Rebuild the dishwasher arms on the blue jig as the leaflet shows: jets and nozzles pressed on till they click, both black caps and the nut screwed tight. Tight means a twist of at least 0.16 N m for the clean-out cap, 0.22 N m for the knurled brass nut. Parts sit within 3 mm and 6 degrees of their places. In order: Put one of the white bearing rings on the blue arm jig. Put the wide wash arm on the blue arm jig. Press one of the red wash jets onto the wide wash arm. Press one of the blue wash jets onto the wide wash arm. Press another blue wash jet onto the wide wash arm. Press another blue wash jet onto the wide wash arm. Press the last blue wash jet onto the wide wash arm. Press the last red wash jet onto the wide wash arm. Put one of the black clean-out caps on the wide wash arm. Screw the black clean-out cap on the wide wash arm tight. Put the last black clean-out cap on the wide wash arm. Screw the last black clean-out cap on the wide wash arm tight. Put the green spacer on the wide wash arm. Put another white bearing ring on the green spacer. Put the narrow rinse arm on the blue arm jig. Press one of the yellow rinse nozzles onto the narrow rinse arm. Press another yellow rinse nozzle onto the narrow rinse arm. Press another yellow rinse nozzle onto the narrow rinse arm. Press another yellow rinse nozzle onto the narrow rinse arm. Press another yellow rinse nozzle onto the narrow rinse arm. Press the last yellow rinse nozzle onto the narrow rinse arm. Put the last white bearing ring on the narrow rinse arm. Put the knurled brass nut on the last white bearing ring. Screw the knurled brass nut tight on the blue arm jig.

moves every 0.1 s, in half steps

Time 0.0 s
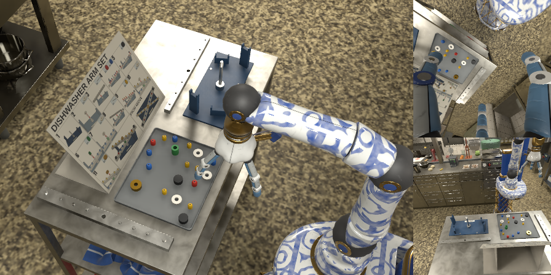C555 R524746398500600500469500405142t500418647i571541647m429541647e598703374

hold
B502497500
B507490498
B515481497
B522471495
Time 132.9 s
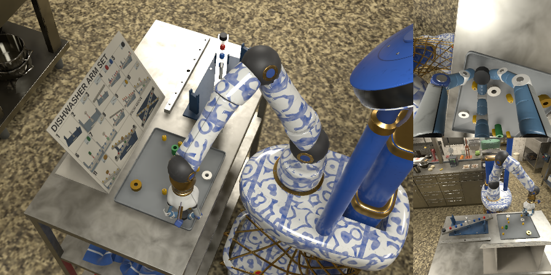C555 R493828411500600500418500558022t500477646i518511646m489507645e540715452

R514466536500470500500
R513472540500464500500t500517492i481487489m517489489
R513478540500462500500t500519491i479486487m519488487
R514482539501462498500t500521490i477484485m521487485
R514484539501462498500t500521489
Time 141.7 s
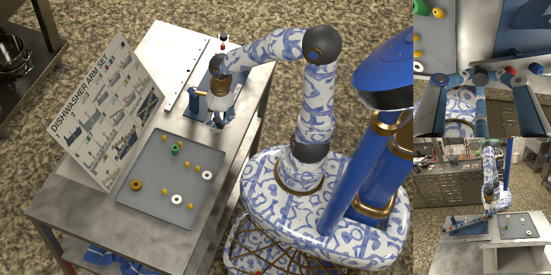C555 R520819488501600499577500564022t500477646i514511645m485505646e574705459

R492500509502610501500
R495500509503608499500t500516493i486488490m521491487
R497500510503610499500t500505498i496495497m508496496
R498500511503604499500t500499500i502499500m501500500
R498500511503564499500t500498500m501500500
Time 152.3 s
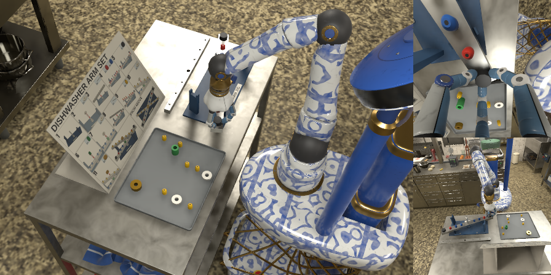C555 R519819488500600500547500412024t500482646i518511647m482510647e587712480

R500500500500504500500t500521488i472484481m526485482
R500500500500536500500i472484481
R500500500500578500500
R501498498500602500500m526486483
R500498500500608500500
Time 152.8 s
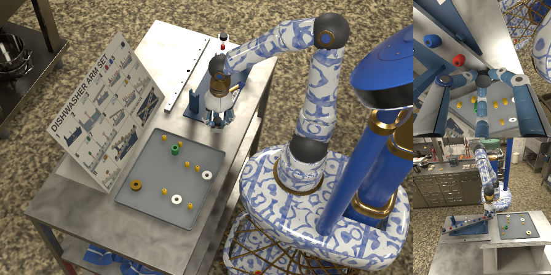C555 R520819488500600500502500400022t500483645i518510646m484509645e583708472

R500498500500608500500
R500498500500610500500
R500498500500610500500
R500498500498608499500
R497498501498608499500
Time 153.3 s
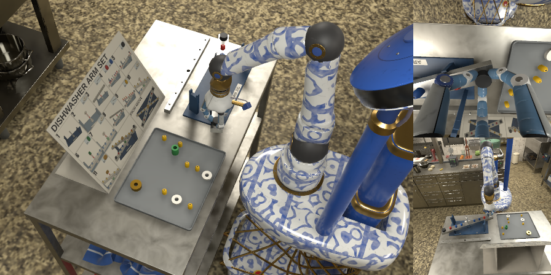C555 R520819488500600500423500436022t500483645i518510646m484510645e577705462

R497498501500608500500
R497498501501610498500
R497498501500608500500e495498497
R497498501500610500500
R497498501500608500500t500521488i470487481m524487484
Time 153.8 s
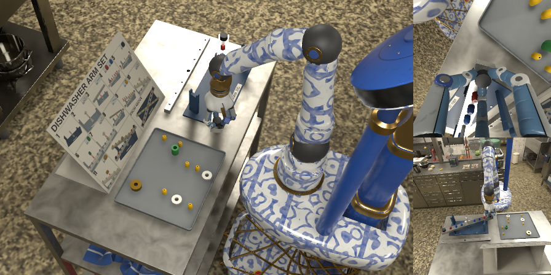C555 R520819488500600500408500540022t500482646i519509646m484509645e575705459

R496498502500610500500
R496498502502610501500
R496500502503610499500
R496500502501610498500
R498500503500608500500
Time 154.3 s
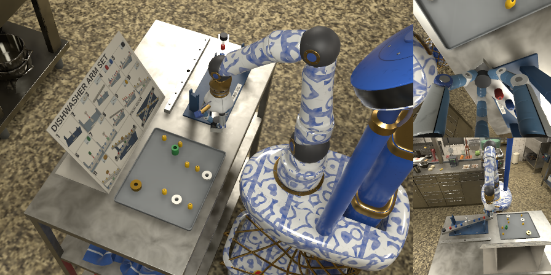C555 R520819487501600500484500599022t500482645i517510646m483508645e573705457

R498500503502610501500
R498500503502608501500
R500498504500608500500i472485481m526488483
R500498504500610500500
R500500504501608498500
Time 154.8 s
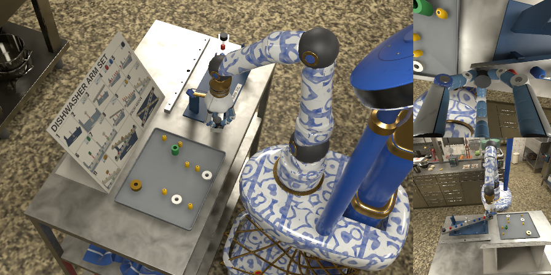C555 R519819487500600499567500574022t500482645i517510646m483508645e573704456

R500500504501608498500i473485482
R500500504500610500500t500518490i476487485m523490486
R501498505500608500500t500508497i489494495m510495495
R502498504501606498500t500499500i500499500m500499500e503500502
R501498503501574498500t500499500i501500500m499500500
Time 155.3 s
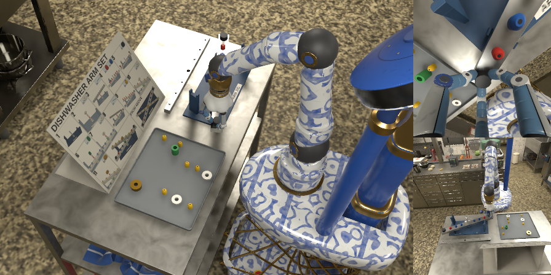C555 R519819488500600499599500484023t500482646i517511646m482509646e572705456

Rt500498500i501500500
R501498503500470500500t500498499i502501499m500500499
R502498501500422500500t500496499i504502499m498501499
R500498500500398500500t500495501i504502500m497503500
R500500500500394500500m498504500
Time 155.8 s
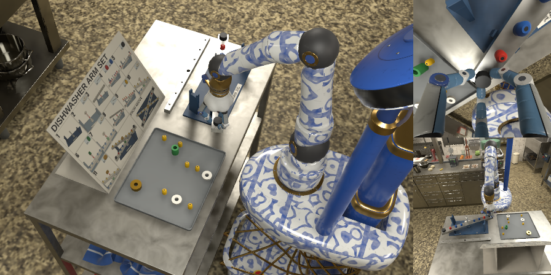C555 R519819488500600500600500506033t500476645i522512646m478511646e573705456

R500500500500392500500t500497501
R500500500500392500500
R500500500499394502500
R500500500499392502500
R500500500500392500500
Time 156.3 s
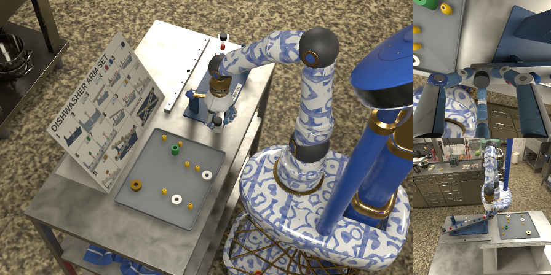C555 R519819488500600500550500586038t500473646i523513646m476514646e573705456

R500500500500394500500e507502509
R500500500500394500500
R502498501500394500500
R500498500500394500500
R500500500499394502500
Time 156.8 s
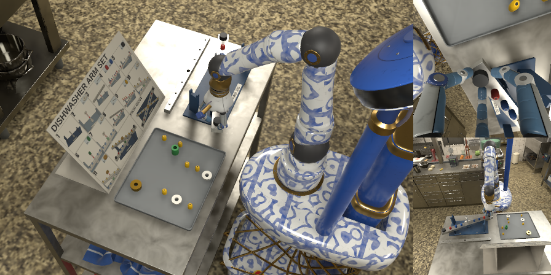C555 R519819488500600500457500590038t500473646i523513646m476514646e574705457

R500500500500394500500
R500500500500392500500t500501500i499500500m501499500
R500500500500394500500t500505500i496498500m504498500e505500515
R500500500500396500500
R500500500500428500500t500505500m504498500
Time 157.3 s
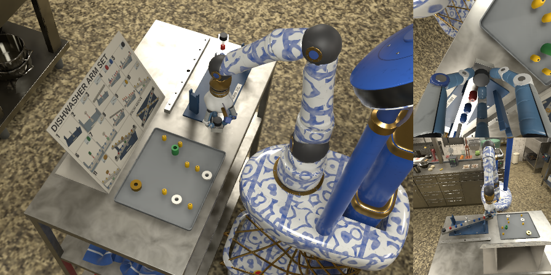C555 R519819488500600500401500516031t500477647i520512646m479512646e575705459

Rt500499500i496498500m504498500
Rm504498500
R499500502500500500500i501500500m504498500
Rm504497500
R502500501m504497500
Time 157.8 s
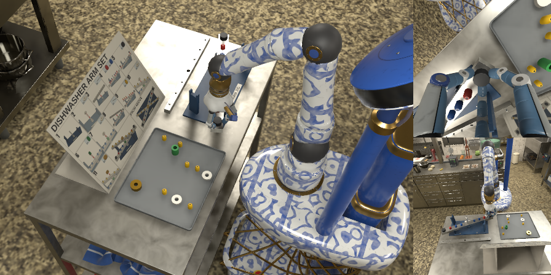C555 R519819488500600500400500502028t500476647i519511647m484510647e575705460

Rt500503499i497498499m502498499
Rt500509496i489494495m510494494
R500500500500510500500t500512495i485492493m513492492
R500500500500546500500t500512495i486492493m514492492
R500498500500584500500t500513495i484491492m516490491
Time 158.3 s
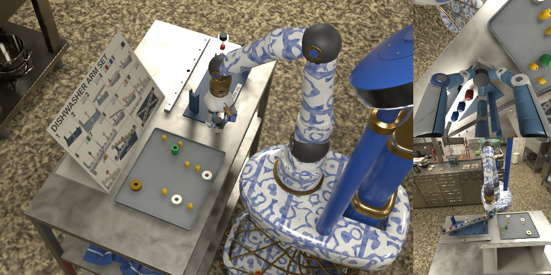C555 R519820488500600500401500516023t500478646i517510646m486509646e575705460

R500498500500602500500t500515493i481489489m518488488
R500498500500606500500t500517492i478488487m520487486
R500498500500604500500t500520491i476487485m523485484
R500498500500604500500t500521489i474485482m525484481
R500500500500604500500
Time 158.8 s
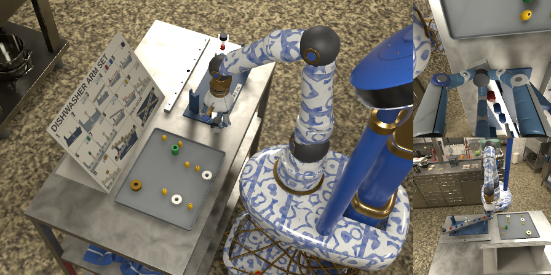C555 R520820488500600500455500589022t500479646i516510645m486509645e574705458

R498500499500606500500t500521489m525484482
R498498499500606500500i475485483
R498498499500598500500
R497498501500570500500
R497498501500544500500
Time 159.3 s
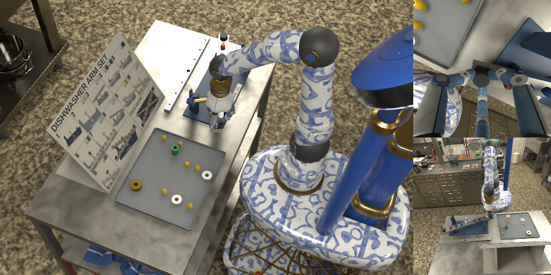C555 R520820488500600500538500592021t500479645i516510645m486509645e573705457

R497498501500532500500
R495498501502530501500
R495498501502528501500
R496498502500528500500
R496498502500528500500
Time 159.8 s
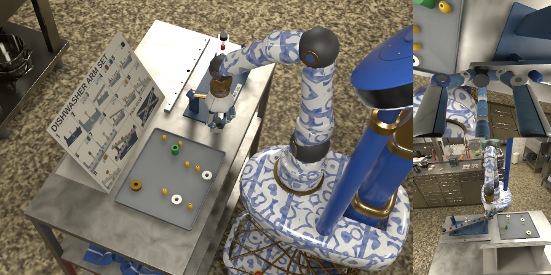C555 R520820488500600499562500578021t500479645i515510645m486509645e573705456

R496498502502528501500
R496498502502528501500
R496498502500528500500m524483482
R496498502500528500500
R496498502502530501500
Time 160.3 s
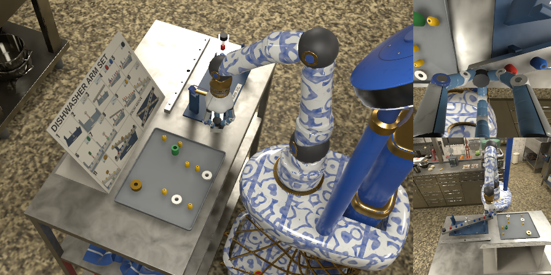C555 R520820488501600499581500559021t500479645i515510645m486508645e572705456

R496498502502530501500
R496498502500528500500
R495498504500528500500
R495498504502528501500
R495498504502528501500
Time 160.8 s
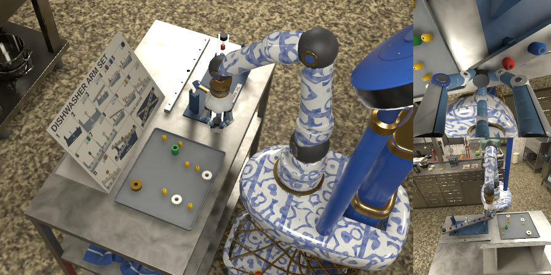C555 R520820488501600499593500538022t500479645i515510645m486509645e572705456

R496498502502528501500
R495498504500528500500
R495498504500530500500
R495498504502530501500
R496498502502528501500
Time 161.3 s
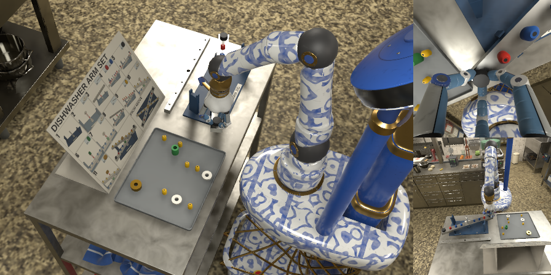C555 R520820488501600500600499509022t500479645i515510645m486509645e572705456

R495498504502528501500
R495498504500528500500
R497498505502528501500
R497498505501528503500t499521489i477483483
R497498505501530503500e505500503
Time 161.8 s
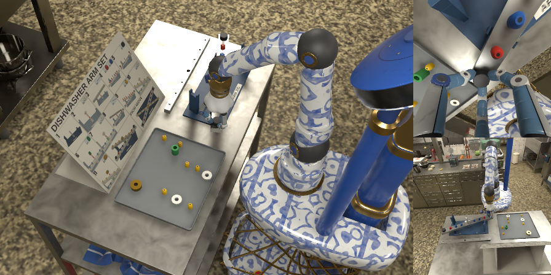C555 R520820487500600500599500483022t500479645i515510645m486509645e572704455

R497498505500526500500
R497498505500516500500
hold
R497498505502500501500
hold
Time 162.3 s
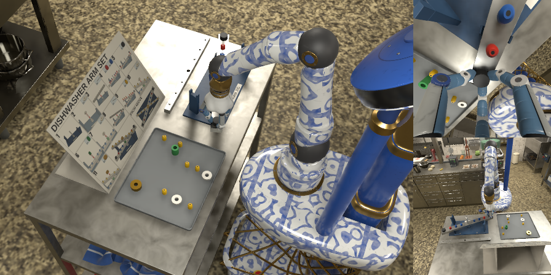C555 R520820487500600499595499470022t500479645i515510645m486509645e572705456

hold
R499500502500500500500
hold
hold
hold
R500500500500500500500
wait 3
Rt499519491i479485486m523484484
Rt500509497i490493495m511492494
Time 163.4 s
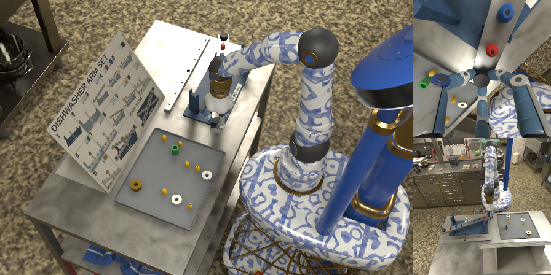C555 R520820487500600499595499470021t500479645i515510645m486509645e572704456

Rt500499500i500500501m500500501
Rt500499500i501500500m499500500
Rt500499499i501500499m499501499
Rt500499499i501501499m498501499
Rt500497500i502501500m498501500
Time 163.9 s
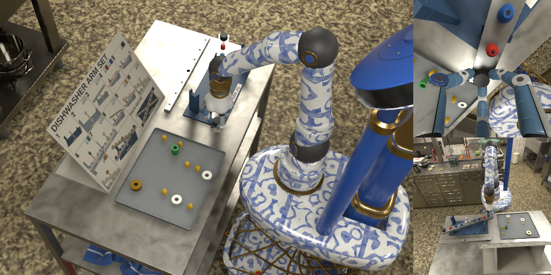C555 R520820487501600499595499470026t500476645i518511645m484510646e572705456

Ri502501500m498501500
Rt500499500i502501500m498501500
R499498502t500502500
R497496505502498501500
R497494505502466501500t500501500i502500500m497502500
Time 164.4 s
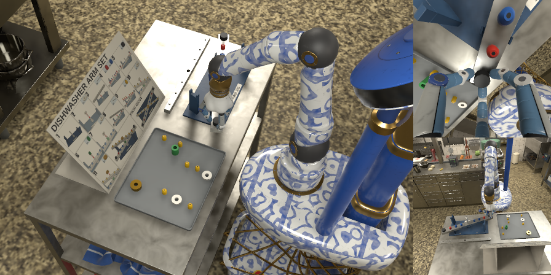C555 R519820488500600500596500473031t500476645i520513645m481512646e572705456

R499496502500426500500t500499501i502501501m496502501
R500498500500400500500
R500500500499394502500t500498501
R500500500499392502500i501500500
R500500500500394500500i501500500m499500500
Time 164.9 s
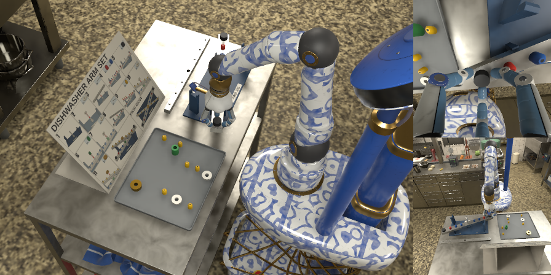C555 R519819488500600500580500559036t500474647i522513646m478513647e573704456

R500498500500394500500t500499500
R500498500500392500500i501500500
R501500503499392502500
R500500500499394502500
R500498500500392500500
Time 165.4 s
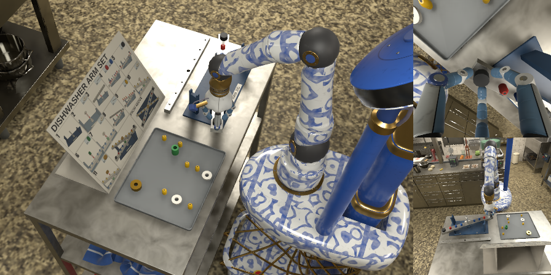C555 R519819488500600500495500600037t500473647i523513646m477513647e573704456

R500498500500392500500e505500507
R500500500500392500500
R500500500500394500500
R500500500500394500500
R500498500500394500500
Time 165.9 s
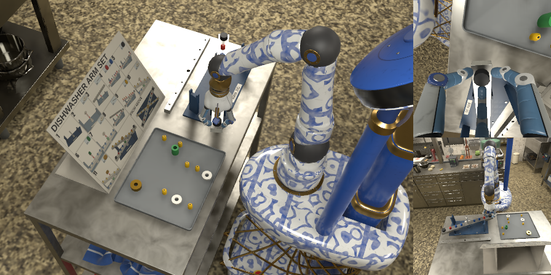C555 R519819488500600500414500552037t500473647i523513646m477513647e574705457

R500498500499392502500
R500500500500392500500e506502510
R500500500500394500500
R500498500500394500500t500501500m501500500
R500498500500392500500t500505500i497498500m504498500
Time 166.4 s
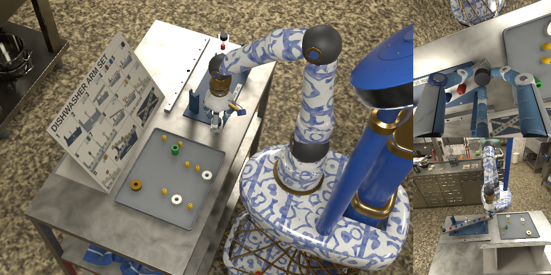C555 R519819488500600500406500467037t500473647i523513646m477513647e575705459

R500500500500392500500
R500500500500426500500t500505500i497498500m504497500
R500500500500468500500t500505500i496498500m504497500
Rt500505500m504497500
Rt500499500i501500500m502499500
Rt500507497i492495496m509495496
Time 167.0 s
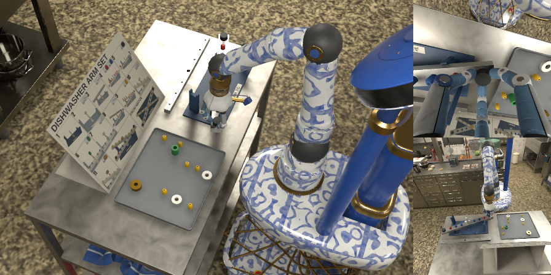C555 R519819488500600500437500423028t500479647i520512647m482510647e576705460

Rt500516492i480488489m519489489
Rt500520490i476486486m523487485
R500500500500504500500t500517492i480488489m519489488
R500500500500540500500m520489488
R500500500500580500500t500517492i479488488
R501500498500604500500t500518491i477487487m521488487
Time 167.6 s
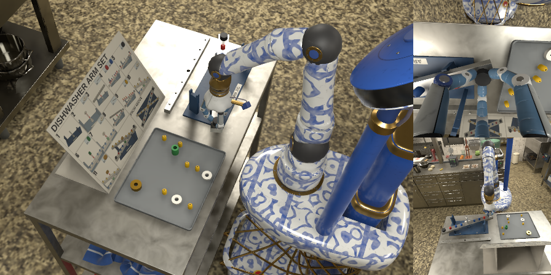C555 R519819488500600500417500443024t500481646i519510646m484509646e575705459

R501500498500608500500t500521489i475486484m524486484
R500500500500608500500t500523488i472484482m526485482
R500500500500608500500
R499500502500608500500
R497500501500608500500
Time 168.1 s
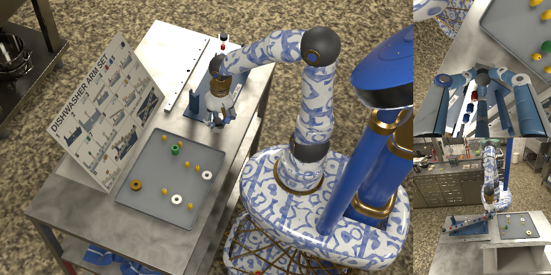C555 R520819488500600500407500538023t500481646i519509646m485510646e574705457

R497500501500610500500
R498500499500606500500i470488482m523483483e501500503
R496500500500580500500i468491482m521480484
R497498501500550500500t500523487i467496483m518476484
R499498502500534500500i468500484m517474483
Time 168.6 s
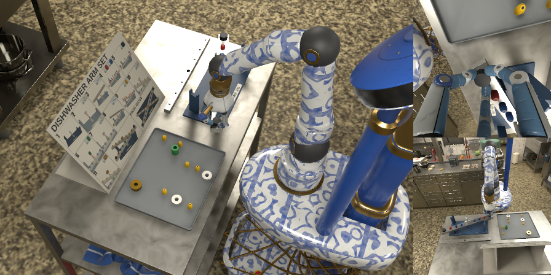C555 R520819488500600500461500592023t500481646i521502644m490515645e574705457

R499498502500530500500i467500484m516473484
R499498502500530500500t501523487i467501483m516472483
R499498502500530500500t501523487m515471483
R496498502500530500500t501522488i466503484m516471483
R496496502500530500500t501522488i465505484m515469482
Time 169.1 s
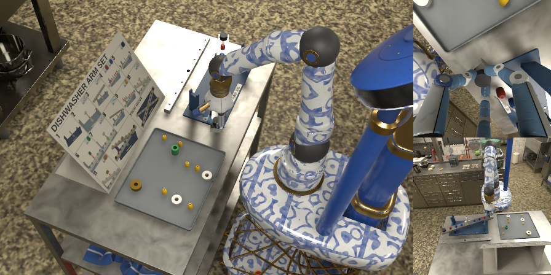C555 R520819488500600500486500599023t500481646i521501644m489515645e573705457

R498496503500526500500
R498498503502520501500t501522487i465508484m514466481
R498498503502514501500t501523488i465509485m513465481
R501498503500512500500t502523487i466510485
R502498501500512500500t501524487i475500487m516466480
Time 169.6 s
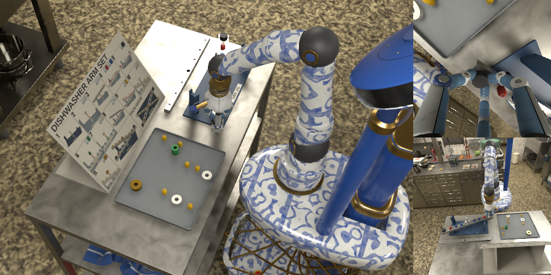C555 R519819488500600500500500600022t500479647i503517641m487513645e573705457

R501498498500514500500t501526486i491489494
R501498498500518500500t501526486i497479494m513470484
R501498498500526500500t501526486i498482495m512469483
R499498497500530500500t501527486
R500498496500532500500t501528485i496484494m510470484
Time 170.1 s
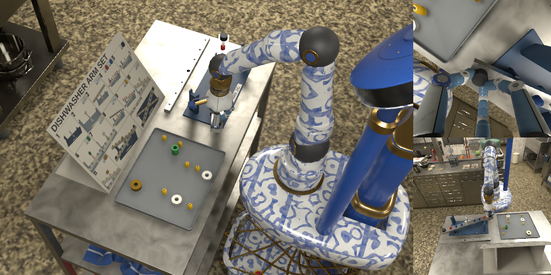C555 R520819489500600500518500598021t500477647i499515639m486509645e573704457

R498498496500530500500t501528485i494484493m514474484
R497498498500530500500t501527485i492482491m518484486
R496498502500530500500t501526485i489477487m515504496
R495496504502530501500t500523488i493477491m518511496
R494496506502532501500
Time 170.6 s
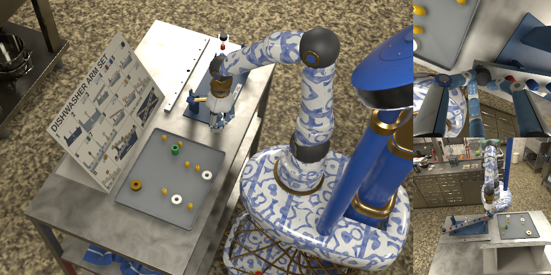C555 R520819487500600499543500590021t500481646i500519639m490486636e573704456

R493496508502532501500
R490498508502530501500
R490498508502530501500
R489498510502530501500i499481495
R490498513502530501500t500523487i503489501m519504493
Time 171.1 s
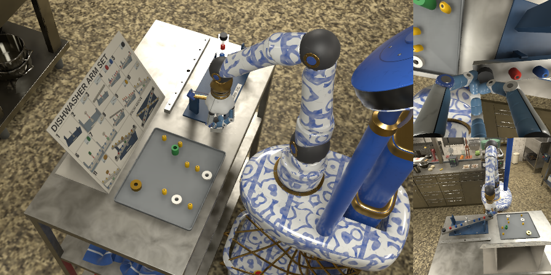C555 R520819486501600500566500575010t500484646i491504632m492490637e573704455

R494498515502530501500
R495500516501530503500t500523487
R496500514501530503500t500526486i498490499m522502491
R498500515502530501500i498490498
R497502517500520500500
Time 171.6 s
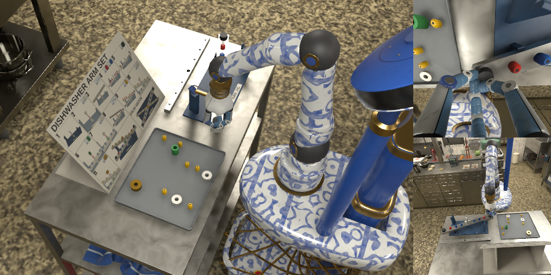C555 R520819486500600499582500558009t500485648i491503634m492489638e573704455

Rt500526484m523502489
R499502518502504501500
hold
Rt500504498i516501512m501515507
R500502516t500501499i519508512m494512507
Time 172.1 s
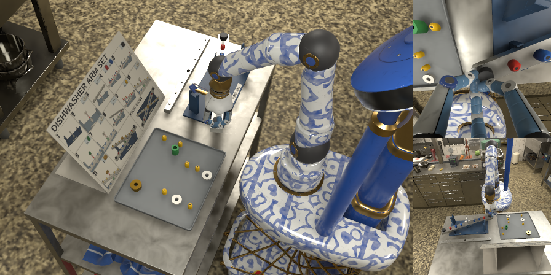C555 R520819486500600499585500552009t500484648i492503635m492490640e573704455

R498500511t500496498i523510511m489515506
R500498500t500490497i530513510m484520504
R503494495t500487497i536516509m481524503
R501490494501498498500t500491499i537515508m487523501
R500488500500490500500t500497501i533512506m498509501
